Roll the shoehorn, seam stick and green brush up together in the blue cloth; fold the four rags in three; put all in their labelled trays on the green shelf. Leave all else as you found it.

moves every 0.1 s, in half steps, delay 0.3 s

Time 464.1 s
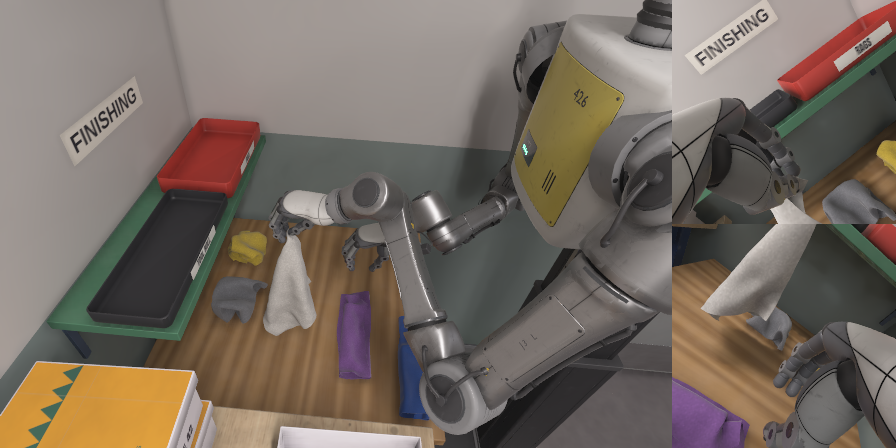C541 R526678418486599501401486508036t514525634i525577635m506576635r489577631e631644462 L483631401466593515590537477000t518454633i525440635m507442635r489446631e557638319

L510476523509500502500t501487495e472484503
L506486512t501487495e486490499
L505492504503500500500t501487495e493496499
Lt501487495
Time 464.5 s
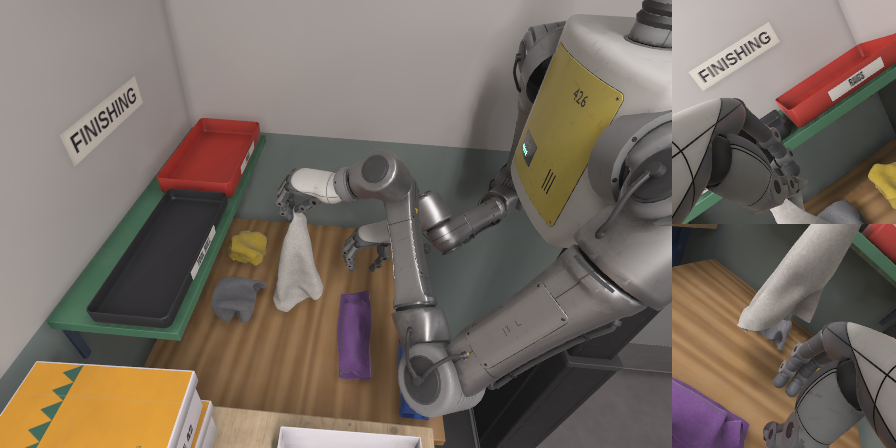C541 R526678418486599501401486508036t514525634i525577635m506576635r489577631e631644462 L486624410464591520589540479000t518454633i525440635m507442635r489446631e548634322

Lt501487495
Lt501487495
Lt501487495
Lt501487495
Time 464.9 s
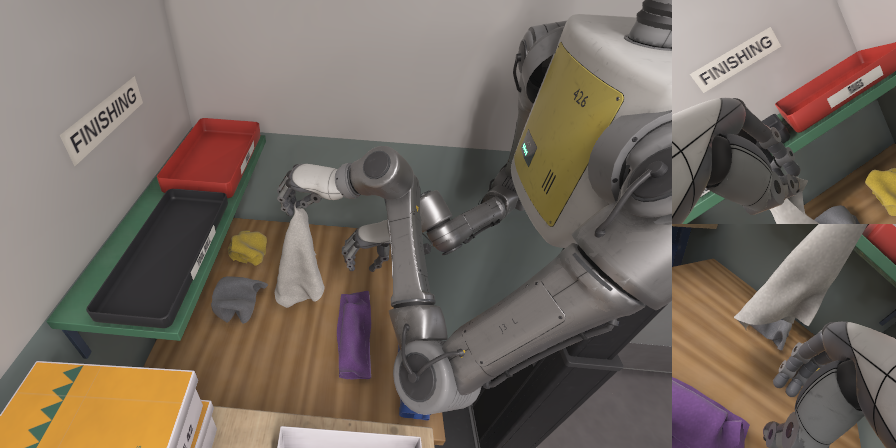C541 R526678418486599501401486508036t514525634i525577635m506576635r489577631e631644462 L486623411464591522589540480000t518454633i525440635m507442635r489446631e546633322

Lt501487495
Lt501487495
Lt501487495
Lt501487495
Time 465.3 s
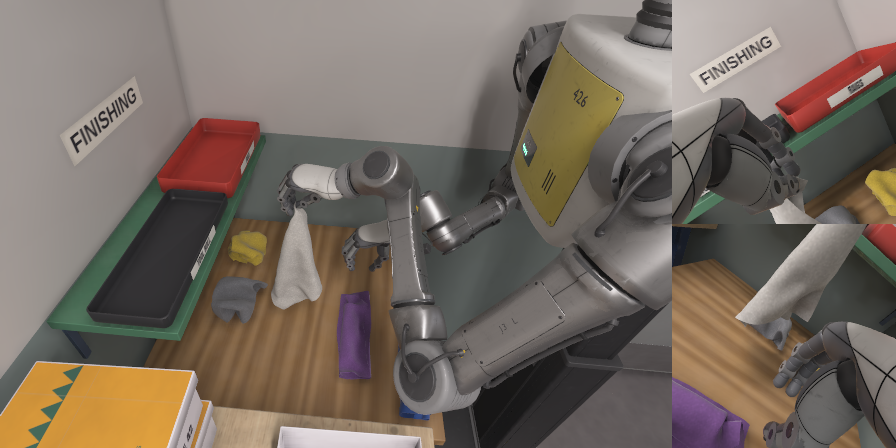C541 R526678418486599501401486508036t514525634i525577635m506576635r489577631e631644463 L486623411464591522589540480000t518454633i525440635m507442635r489446631e546633322

Lt501487495
Lt501487495
Lt501487495
Lt501487495
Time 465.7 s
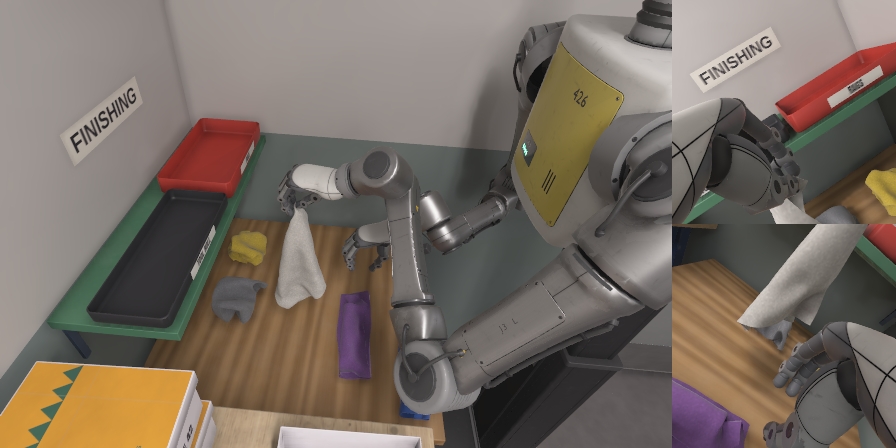C541 R526678418486599501401486508036t514525634i525577635m506576635r489577631e631644463 L486623411464591522589540480000t518454633i525440635m507442635r489446631e546633322

Lt501487495
Lt501487495
Lt501487495
Lt501487495
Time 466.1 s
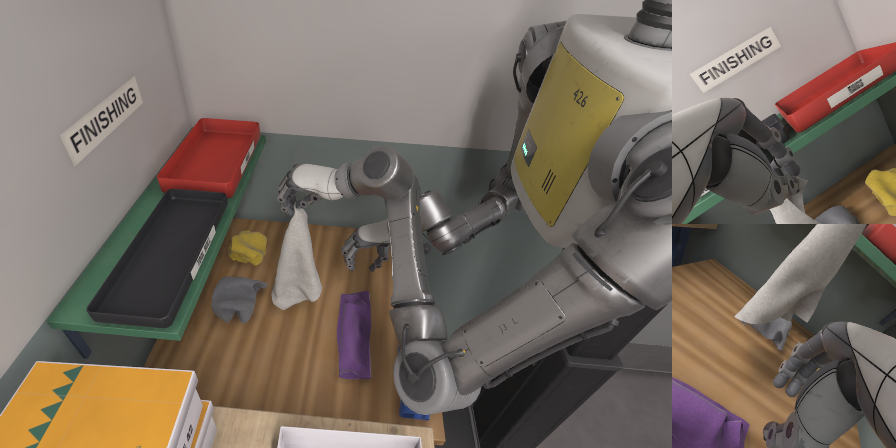C541 R526678418486599501401486508036t514525634i525577635m506576635r489577631e631644463 L486623411464591522589540480000t518454633i525440635m507442635r489446631e546633322

Lt501487495
Lt501487495
Lt501487495
Lt501487495
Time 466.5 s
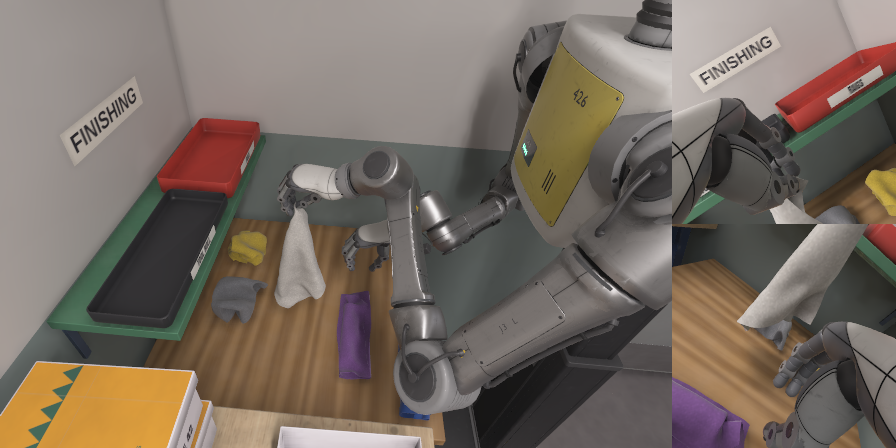C541 R526678418486599501401486508036t514525634i525577635m506576635r489577631e631644463 L486623411464591522589540480000t518454633i525440635m507442635r489446631e546633322

Lt501487495
Lt501487495
Lt501487495
Lt501487495
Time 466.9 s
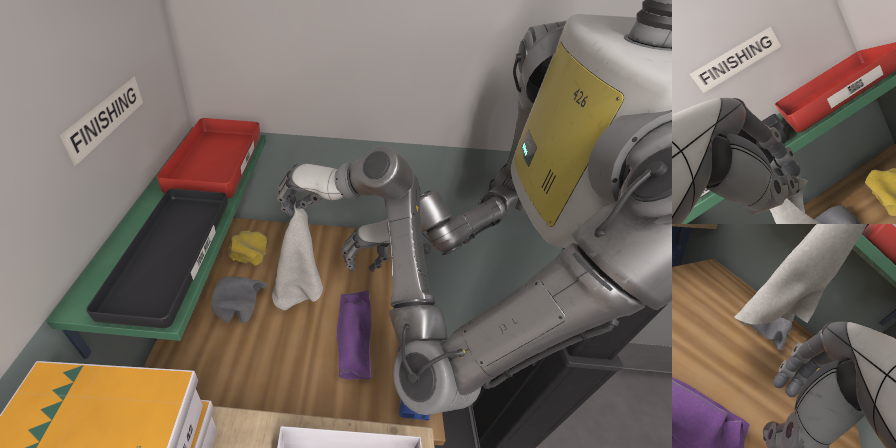C541 R526678418486599501401486508036t514525634i525577635m506576635r489577631e631644463 L486623411464591522589540480000t518454633i525440635m507442635r489446631e546633322

Lt501487495
Lt501487495
Lt501487495
Lt501487495
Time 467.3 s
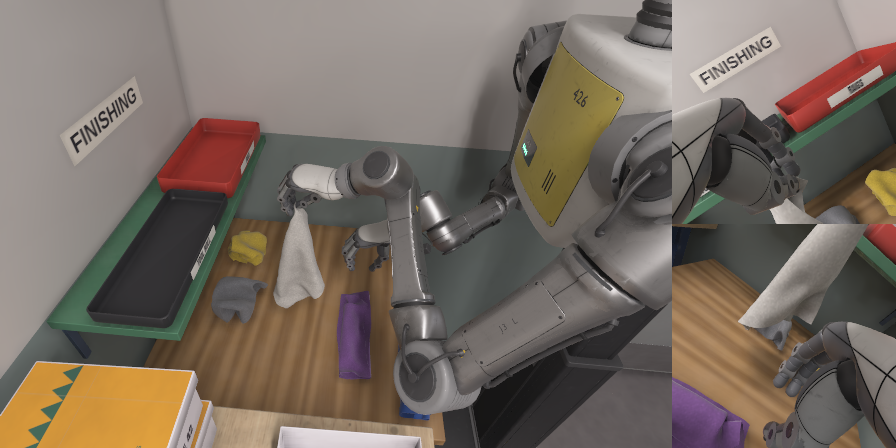C541 R526678418486599501401486508036t514525634i525577635m506576635r489577631e631644463 L486623411464591522589540480000t518454633i525440635m507442635r489446631e546633322

Lt501487495
Lt501487495
Lt501487495
Lt501487495
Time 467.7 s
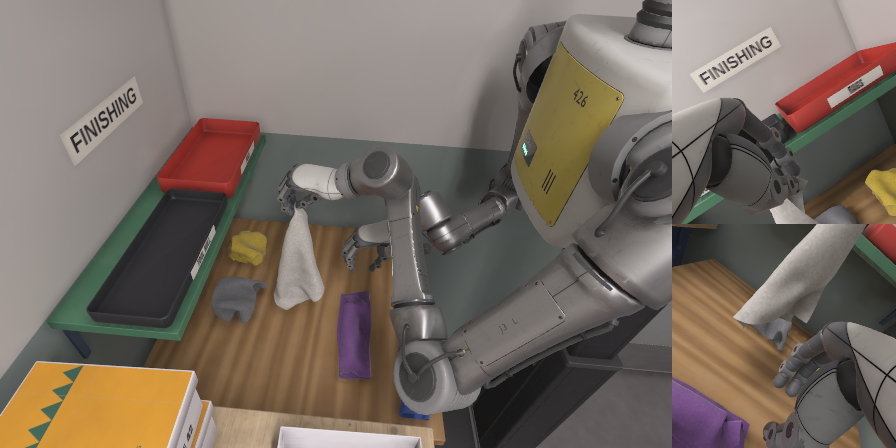C541 R526678418486599501401486508036t514525634i525577635m506576635r489577631e631644463 L486623411464591522589540480000t518454633i525440635m507442635r489446631e546633322

Lt501487495
Lt501487495
Lt501487495
Lt501487495
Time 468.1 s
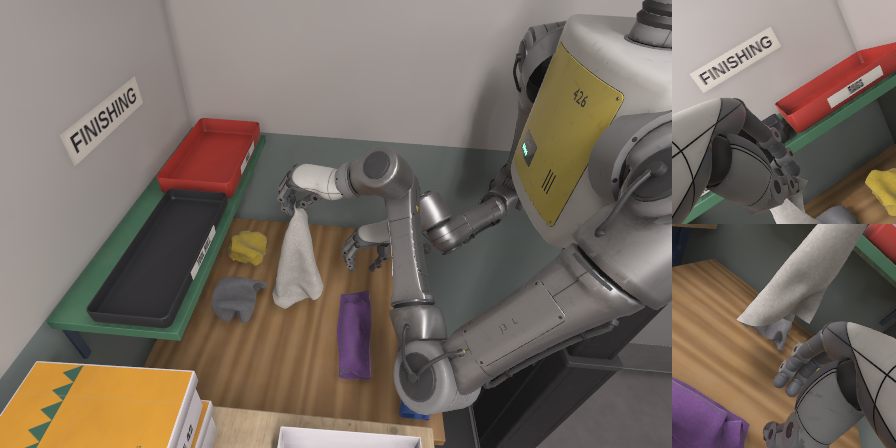C541 R526678418486599501401486508036t514525634i525577635m506576635r489577631e631644463 L486623411464591522589540480000t518454633i525440635m507442635r489446631e546633322

Lt501487495
Lt501487495
Lt501487495
Lt501487495
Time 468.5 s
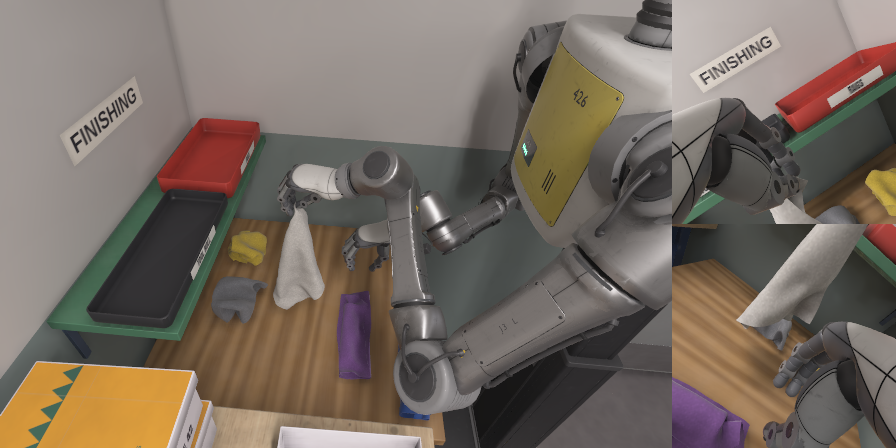C541 R526678418486599501401486508036t514525634i525577635m506576635r489577631e631644463 L486623411464591522589540480000t518454633i525440635m507442635r489446631e546633322

R500496500497500500500t500498500i500502500m500502500r500502500 L502498497t501487495
R492488504490504503500 L502498491t501487495
R483480509483508502500e491500508 L501500486t501487495
R478478508479510501500e489500507 L500500484t501487495
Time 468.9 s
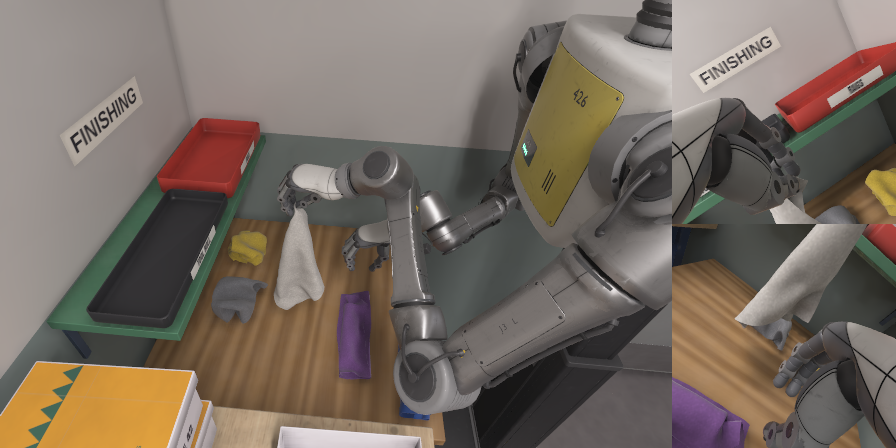C541 R526678418486599501401486508036t514525634i525577635m506576635r489577631e631644463 L486623411464591522589540480000t518454633i525440635m507442635r489446631e546633322

R478478508478510503500e490502503 L500498484t501487495
R478476508478512503500e494502498 L501498483t501487495
R479478507478512503500 L502498481t501487495
R479478507478510503500 L501496483t501487495
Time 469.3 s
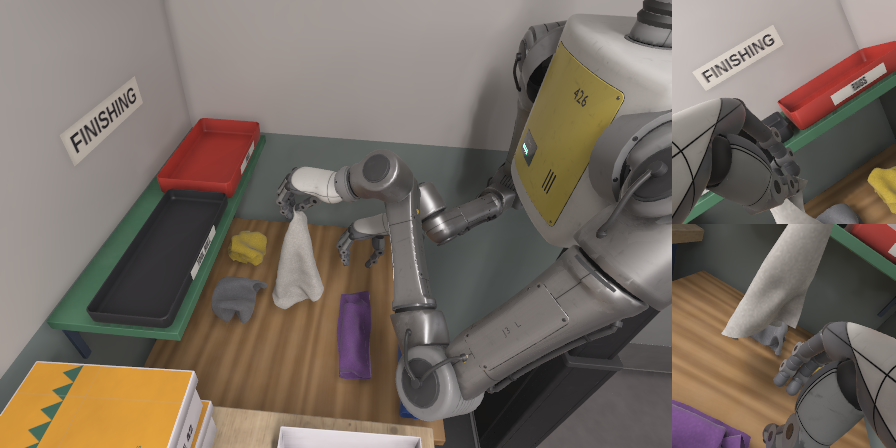C541 R522674419485598489402487515040t514523634i525579635m506578635r489579631e630644464 L486623408464591522590540480000t518454633i525440635m507442635r489446631e547633320

R479480507479510504500 L501498483t501487495
R479480507479510504500 L500498484t501487495
R479482504478512503500 L501498483t501487495
R479482504478510503500 L502498484t501487495
